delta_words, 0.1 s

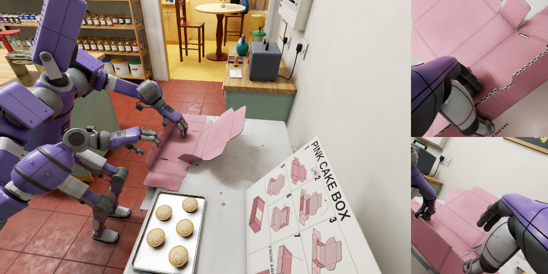R -207 494 555, 52 81 26, 80 -57 20, 63, tips 15 8 124, 21 86 125, 4 86 125, -12 87 122. L -143 578 736, 4 100 -2, -94 4 33, 58, tips 15 -12 124, 21 -85 125, 4 -83 125, -12 -78 122. Base. Camera 593, 0 63 78, 100 0 0

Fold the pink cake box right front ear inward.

R right 10 down 34 ccw 1 open 1t500500500i501500500r500500500 L left 2 down 13 away 1 tipaway 1 tipleft 2 close 15t501501500i500506500m500502500r500501500 B500500500
